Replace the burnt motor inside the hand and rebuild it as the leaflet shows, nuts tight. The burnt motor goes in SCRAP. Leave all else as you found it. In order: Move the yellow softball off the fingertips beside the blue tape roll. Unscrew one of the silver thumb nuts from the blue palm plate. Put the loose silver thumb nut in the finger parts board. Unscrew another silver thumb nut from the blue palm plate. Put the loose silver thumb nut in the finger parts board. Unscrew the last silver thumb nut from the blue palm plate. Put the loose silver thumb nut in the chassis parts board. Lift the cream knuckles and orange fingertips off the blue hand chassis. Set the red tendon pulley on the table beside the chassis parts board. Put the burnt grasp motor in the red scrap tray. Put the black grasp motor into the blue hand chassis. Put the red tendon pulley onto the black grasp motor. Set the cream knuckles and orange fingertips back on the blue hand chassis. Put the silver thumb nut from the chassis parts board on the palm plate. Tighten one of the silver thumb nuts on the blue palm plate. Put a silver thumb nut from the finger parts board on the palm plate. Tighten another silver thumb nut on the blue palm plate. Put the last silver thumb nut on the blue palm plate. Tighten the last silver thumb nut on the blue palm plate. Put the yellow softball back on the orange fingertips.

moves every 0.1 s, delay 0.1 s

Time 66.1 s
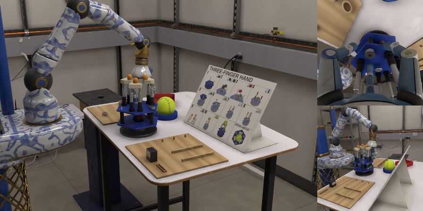C518 R476630670493599488555493417063t500461647i535520647m465520647e417527647

Rt500512500i489494500m511494500
Rt500512500i489494500m511494500
Rt500512500i489494500m511494500
Ri489494500m510494500
Rt500504499i495497498m506496498
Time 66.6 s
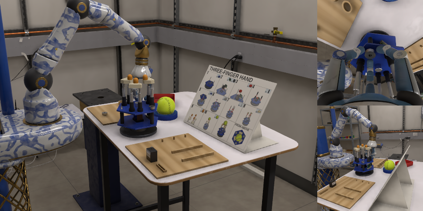C518 R476630670493599488555493417027t500480647i519511647m481512647e417527647

Rt500508496i491495495m511493494
Rt500510495i489494493m513492492
R500500500500499500500m512493493
R500499500500492500500i491495495m511494494
R500499500501485500500
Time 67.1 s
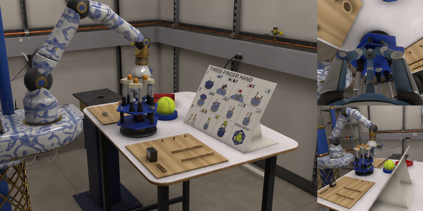C518 R475630670494599487557493418022t500481646i516510646m483510646e416527647

R500499500501482499500
R500499500501482499500t500510495i491494495m512493494
R500498500501482500500t500511494i489493494m514492493
R500499500500482500500t500513494i487492493m515491492
R500499500500481500500t500513494m516490492
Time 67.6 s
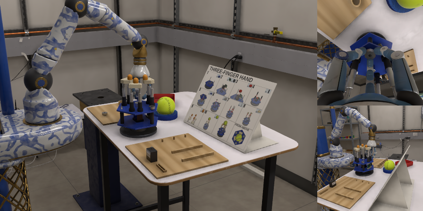C518 R475630670499599488581494442022t500481646i516510645m482510646e415526645

R500498499500481500500t500511495i489493494m513492493
R500498499500482500500t500512494i488492493m515492492
R500499500499482500500t500513494i487491493m516491492
R500499500499482500500
R500497500500483500500
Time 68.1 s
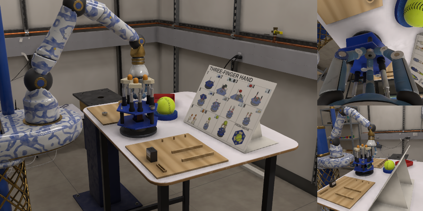C518 R475629670504599487597493475022t500481646i516509645m483509646e413524643

R500490500500490500500
R501483502
R501481514t500511495i489493494m513493493
R501484525t500509496i492494496m510494495
R499492531500504500500e507506510
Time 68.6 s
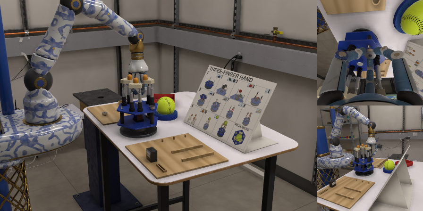C518 R476622674506599487599493487022t500481646i517509645m483510646e412524644

R495501531500508500500
R491509525501512500500
R489513519501516500500t500510496i490493495m512493494
R487516515501517500500t500512495i488492494m514492493
R486518514501517500500t500513494i486491493m515491492
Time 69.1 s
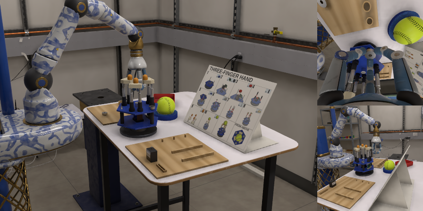C518 R472625688502599487594493466022t500481646i517509646m483510646e414527650

R485518511500517500500m515490492
R484517508500517500500
R483518505501517500500
R483518502501518500500
R483517499500518500500
